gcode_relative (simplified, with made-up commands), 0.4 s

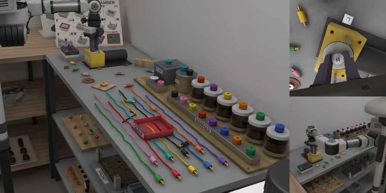R 719 231 88, 0 0 -100, 91 42 0, 23. Base. Camera -174 -1436 680, 54 73 -41, 82 -58 5

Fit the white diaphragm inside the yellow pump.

G91 G1 X0.0 Y0.0 Z1.0 A0.0 B0.0 C0.0 S36.4
